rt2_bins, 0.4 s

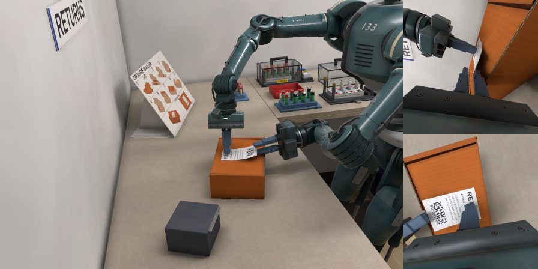R 544 30 99, 6 20 -98, 97 -26 0, 0. L 450 60 106, 99 7 -11, -11 3 -99, 15. Base. Camera 699 1131 681, -6 -90 -43, -99 11 -8

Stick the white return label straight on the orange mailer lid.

0 122 129 139 128 128 128 255 117 127 129 128 128 128 220 128 128 128
